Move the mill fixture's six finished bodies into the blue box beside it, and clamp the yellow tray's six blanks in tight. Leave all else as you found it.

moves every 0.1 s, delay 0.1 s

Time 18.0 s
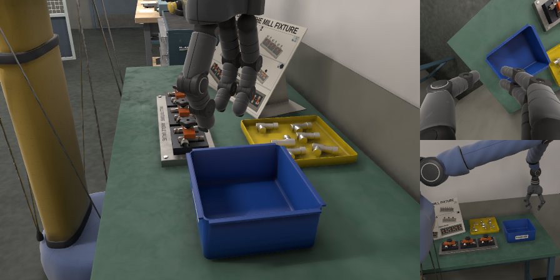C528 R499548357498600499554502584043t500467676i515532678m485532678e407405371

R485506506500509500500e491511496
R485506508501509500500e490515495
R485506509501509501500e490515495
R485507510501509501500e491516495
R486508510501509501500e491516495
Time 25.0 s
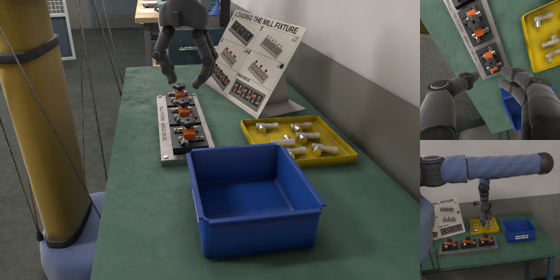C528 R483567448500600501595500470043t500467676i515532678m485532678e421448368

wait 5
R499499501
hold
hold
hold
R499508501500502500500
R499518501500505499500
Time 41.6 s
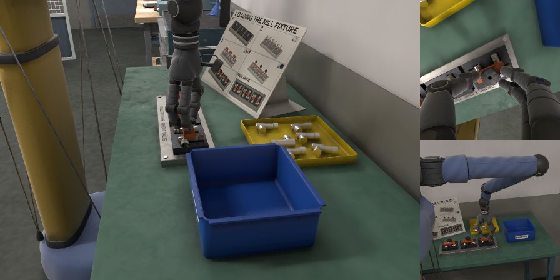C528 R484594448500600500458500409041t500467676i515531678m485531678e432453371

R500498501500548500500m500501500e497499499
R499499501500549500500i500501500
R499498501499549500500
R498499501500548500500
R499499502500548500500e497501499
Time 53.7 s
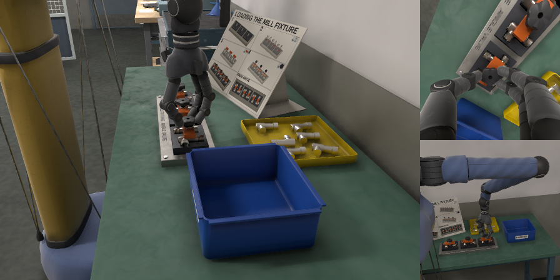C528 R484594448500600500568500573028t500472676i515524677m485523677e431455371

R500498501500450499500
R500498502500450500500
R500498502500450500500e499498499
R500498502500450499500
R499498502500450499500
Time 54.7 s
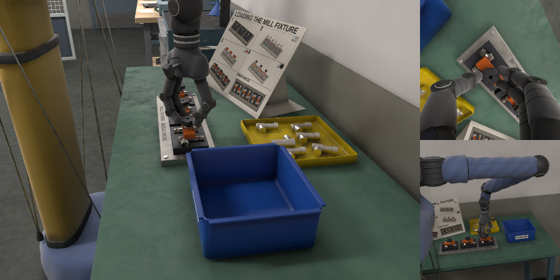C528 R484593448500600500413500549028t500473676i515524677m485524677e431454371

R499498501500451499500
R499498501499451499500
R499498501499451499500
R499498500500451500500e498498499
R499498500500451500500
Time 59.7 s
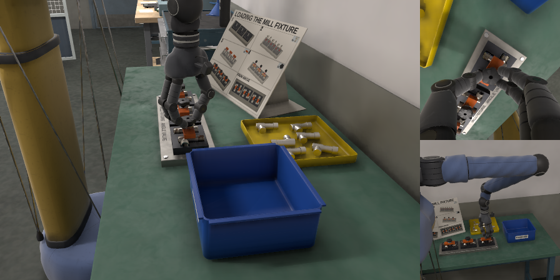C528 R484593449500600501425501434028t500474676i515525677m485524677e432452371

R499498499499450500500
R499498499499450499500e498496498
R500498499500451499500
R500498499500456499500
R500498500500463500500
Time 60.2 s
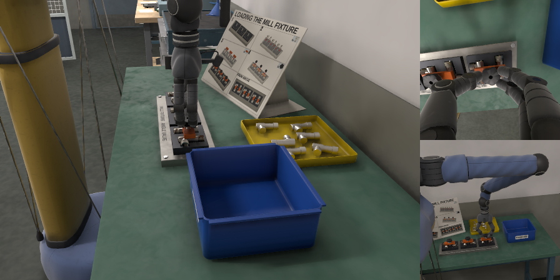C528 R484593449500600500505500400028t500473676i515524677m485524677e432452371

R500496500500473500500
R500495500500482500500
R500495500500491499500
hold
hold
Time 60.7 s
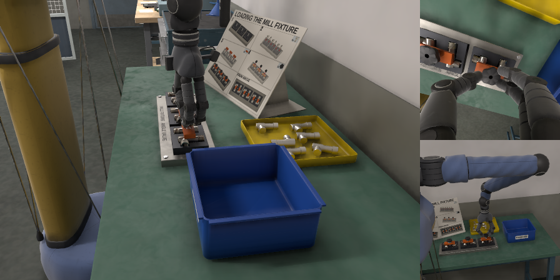C528 R484592448500600501540501408028t500474676i515525677m485524677e431452371

hold
R501490501499501500500
R503482503499504500500
R509483514500517500500e513493505
R516490526500530500500
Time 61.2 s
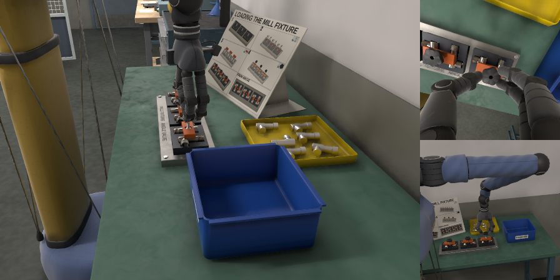C528 R485588449500600500536500407028t500474676i515525677m485524678e431451371

R522495533499538500500
R523498534499540501500
R523502534500540501500
R522508534500541500500e541507521
R522514534500542500500e541510523
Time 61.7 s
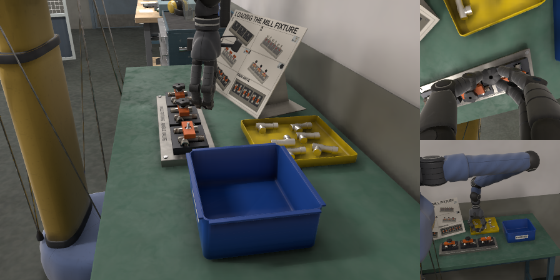C528 R497588466500600500467500406028t500474676i515525677m485524678e452451379

R523520535500544500500e541515526
R523525536500544500500e539519527
R522526534500541499500
R519525528500533499500
R510525516500520499500
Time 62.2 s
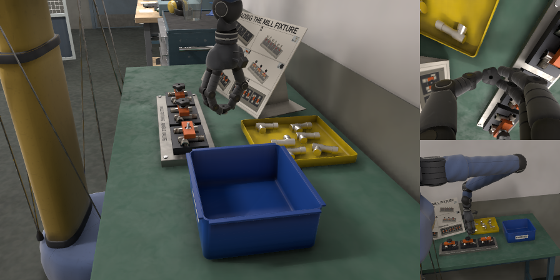C528 R510600483500600500411500455028t500474676i515525677m485524678e475459394

R503522506500508499500
R499515501
R499508501
R498505501
R499503501
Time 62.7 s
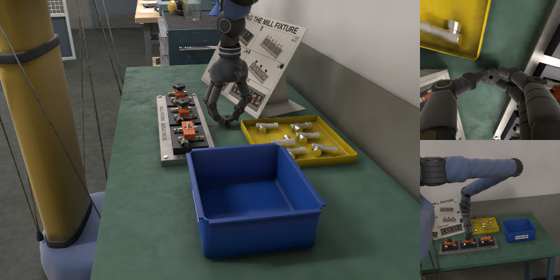C528 R512610486500600500406500466028t500474676i515525677m485524678e480467399

hold
R500499501500501500500
hold
hold
Rt500513496i500491497m500491497
Rt500503499i500498499m500498499
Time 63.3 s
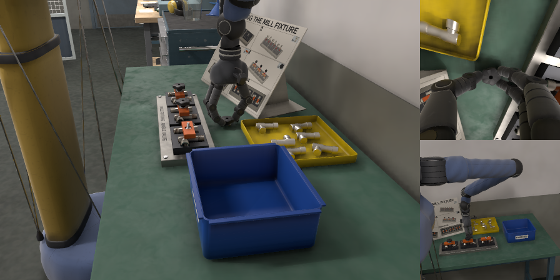C528 R512610486500600500406500466028t500474676i515525677m485524678e479468399

Rt500499500i500501500m500501500
R499497501t500498500i500502500m500502500
R499490501t500497500i500503500m500503500
R498481500t500496500i500504500m500505500e496490495
R497474495499505500500t500496500i500504500m500505500e494484492
R495472488498512500500t500496500i500504500m500504500
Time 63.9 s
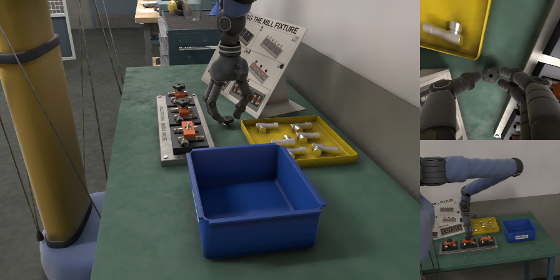C528 R512607486500600500406500466037t500470676i515529678m485529678e479465398

R491470476496523500500t500489500i500511500m500511500
R488470463494533501500t500481500i500519500m500518500
R486469457493539503500t500480500i500520500m500520500
R483473456492542504500i500514500e478484483
R475483459492544505500e478489485
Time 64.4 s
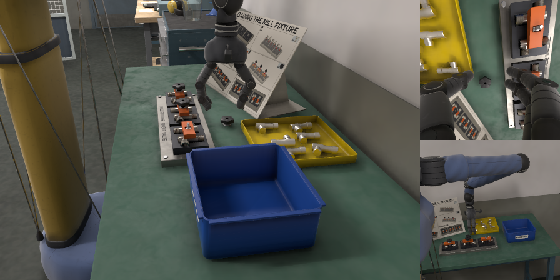C528 R507592471498600494401499512074t500450677i515547678m485547678e468457389

R466495463492546507500m500503500e476496484
R461504468494545508500e473502484
R462509473495540507500
R469508479496530506500
R478505487498521504500
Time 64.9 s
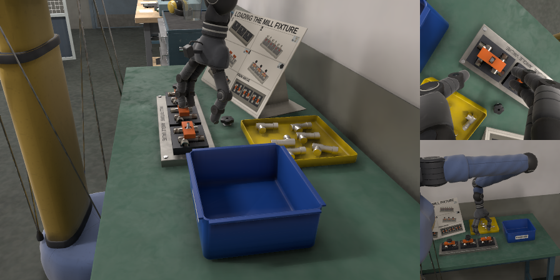C528 R490590452481598491439495579087t500444676i515554678m485554678e454455381

R488502493499512503500
R493501497499506502500
R497500500499503501500
hold
R499498500500500500500
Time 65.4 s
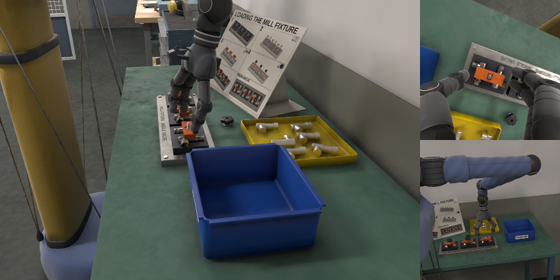C528 R484592448475597494459495591087t500444676i515554678m485554678e449456378

hold
hold
hold
R499499502
hold
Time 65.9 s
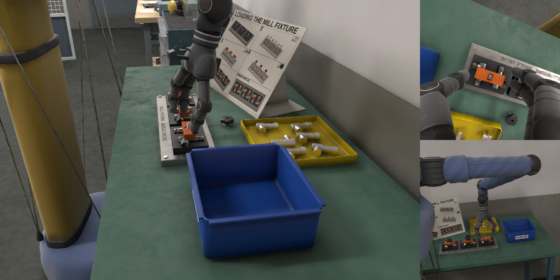C528 R484592447475597494459494591087t500444676i515554678m485554678e449456378

hold
hold
hold
R499506501
R499513501
R499516501
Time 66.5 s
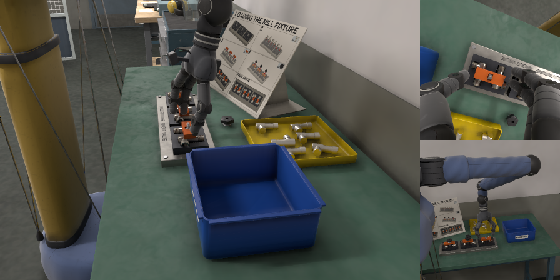C528 R484594448475597494459494591087t500444676i515554678m485554678e449457378

R499513501
R499509501
R498505501t500505500i500495500m500496500
Rt500512500i500488500m500488500
Rt500512500i500488500m500488500
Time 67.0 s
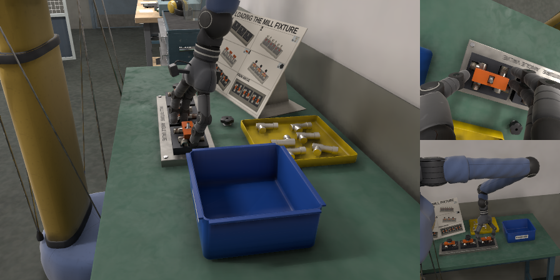C528 R483600447474596494459494591082t500447676i515551678m485552678e451460379

Rt500501500i500499500m500499500
Rt500502500i500501500m500498500
Rt500509498i500496499m500493499
Rt500515498i500490499m500488499
hold
Rt500516498i500491499m500483498
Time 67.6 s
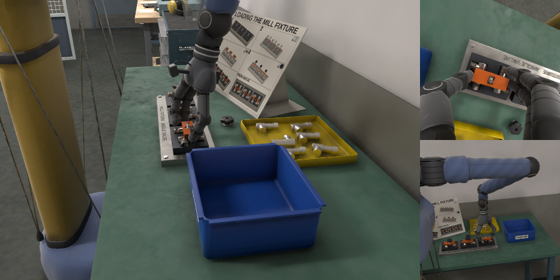C528 R483600447475597494459494591067t500455676i515541677m485548678e451460379

Rt500516497i500493499m500481497
Rt500516497i500494499
R499497502
R499489502i500499500
R499480502e496489497
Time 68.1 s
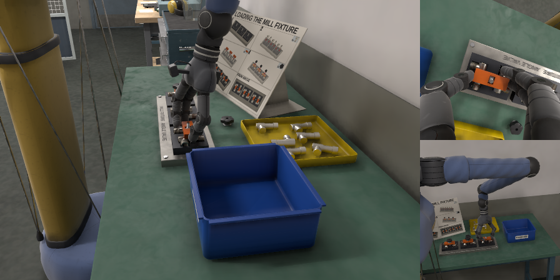C528 R484600447475597494459495591061t500456676i515530676m485548678e451460379

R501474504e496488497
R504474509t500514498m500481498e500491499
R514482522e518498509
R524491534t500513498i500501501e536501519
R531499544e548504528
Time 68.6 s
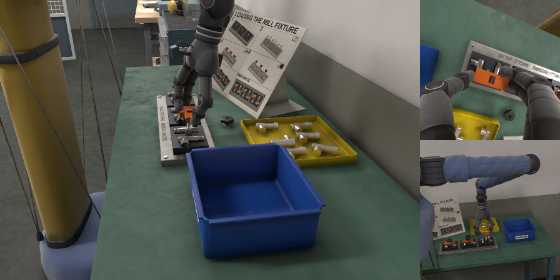C528 R486589451475597495459495591060t500457676i515530676m485549678e453455380

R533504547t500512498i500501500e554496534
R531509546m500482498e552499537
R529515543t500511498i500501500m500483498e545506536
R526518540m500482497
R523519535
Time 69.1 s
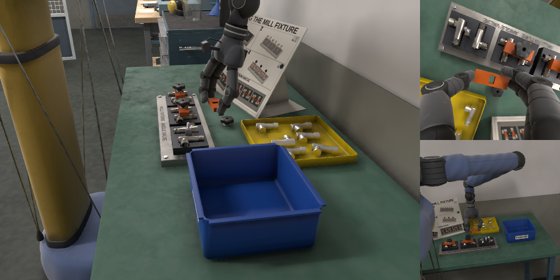C528 R503593474474596494459495591061t500457676i515532676m485549678e480456398

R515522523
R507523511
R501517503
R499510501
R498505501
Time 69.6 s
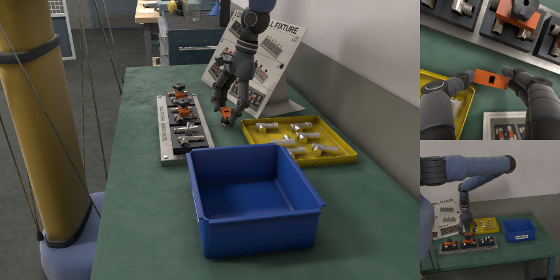C528 R511605484474596494459495591061t500457676i515532677m485549678e490464409

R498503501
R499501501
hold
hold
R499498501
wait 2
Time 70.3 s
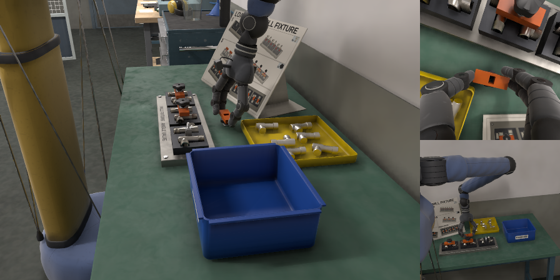C528 R510607484475597494459494591061t500457676i515532677m485549678e490466409

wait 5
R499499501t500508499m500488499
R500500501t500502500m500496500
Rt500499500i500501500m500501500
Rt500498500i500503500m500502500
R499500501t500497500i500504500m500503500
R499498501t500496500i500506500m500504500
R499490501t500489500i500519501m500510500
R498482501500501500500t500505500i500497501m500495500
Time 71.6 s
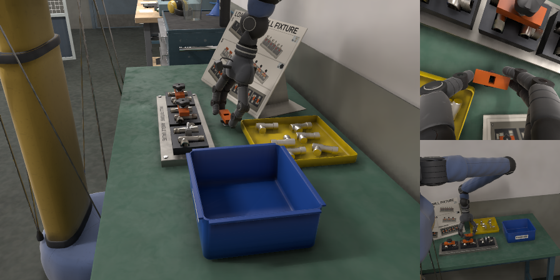C528 R511607484475597494459494591069t500453676i515536677m485553678e490466409

R492475500500508498500t500512500i500495501m500488500
R483472499500516497500t500512500i500488500m500488500
R472468497500528494500t500510500i500495500m500488500
R463466496500538492500t500505500i500496500m500488500e450487457
R458471496498542491500t500504500m500488500
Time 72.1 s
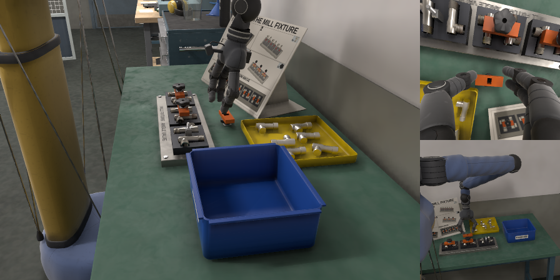C528 R505595484479598500481496598055t500462677i515534678m485544678e480461399

R458479498497543491500t500505499i500495499m500498499
R460489499496541493500t500502500i500499500m500496500
R464495499496537494500
R473499500496528496500e486503491
R481500500497519498500e494500496
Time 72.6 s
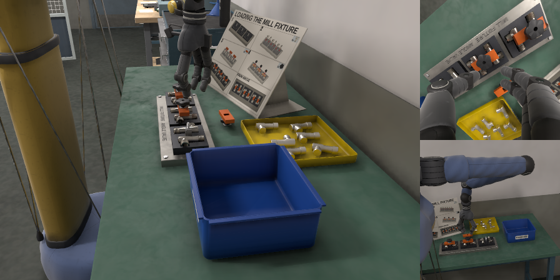C528 R485586482497600503552499585043t500467676i515531678m485533678e460460384

R489499501498512499500i500501500
R493499501499507499500
R495499501
hold
hold
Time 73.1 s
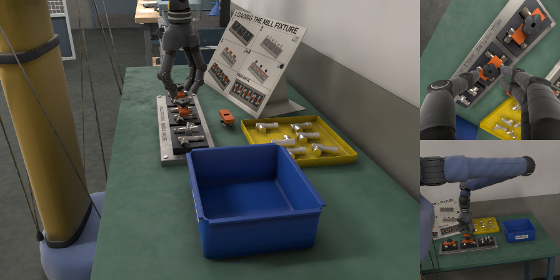C528 R479586482501600501569499572043t500467677i515532678m485532678e459460384

hold
hold
hold
R500506502499501500500
R501513502499502500500
R501516502
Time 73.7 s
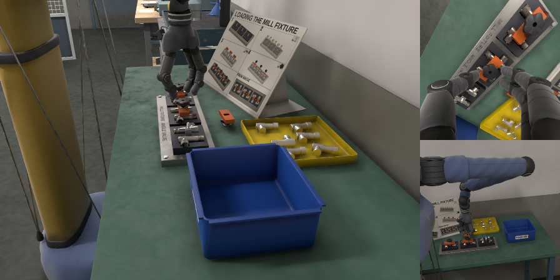C528 R479588482500600500570500572043t500467677i515532678m485532678e460461384

R500513501
R499509501
R499505501t500504500i500496500m500495500
Rt500505500i500495500
Rt500505500m500494500
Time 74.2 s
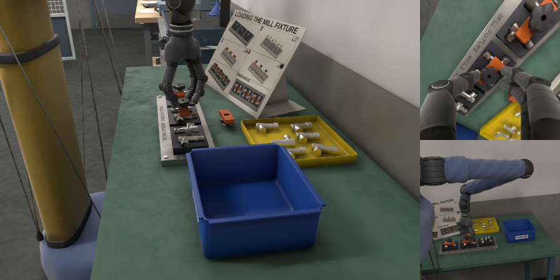C528 R480594482500600500570500571039t500468677i515530678m485530678e461465386

R499499502t500499500i500495500m500494500
Ri500495500m500494500
Ri500495500m500494500
Ri500495500m500494500
Ri500495500m500500499
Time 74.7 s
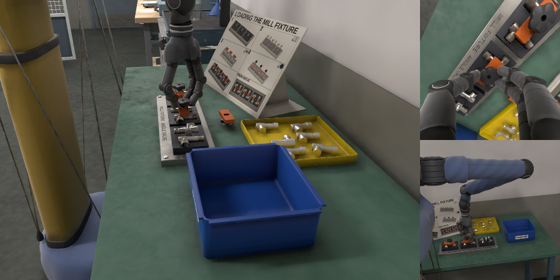C528 R480594482500600500570500571033t500467677i515523678m485522679e461465386

Rt500506498i500497499m500496498
Rt500516496i500491497m500489496
Rt500519494i500488495m500486495
hold
R499498501500497500500t500519494i500486495m500484495
R499498501500493500500t500521492i500485494m500482493
R499498501500489500500t500522492i500484494
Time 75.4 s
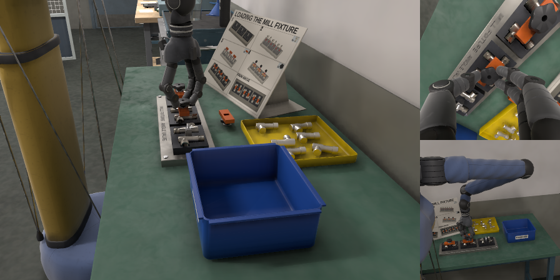C528 R480594482500600500569500572029t500470676i515522678m485521678e461465386

R499498501500485500500t500523491i500483493m500481493
R499498501500481500500e498496498
R499498501500476500500i500482493m500483493
R499498502500470500500
R498498501500464500500
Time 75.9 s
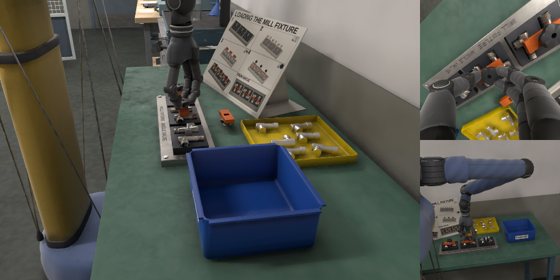C528 R480594482500600500545500589028t500471676i515522678m485520678e461464386

R498498501500457500500e499496500
R499498501500452500500
R499498501500450500500
R499498501500450499500e497497498
R499498500500449499500
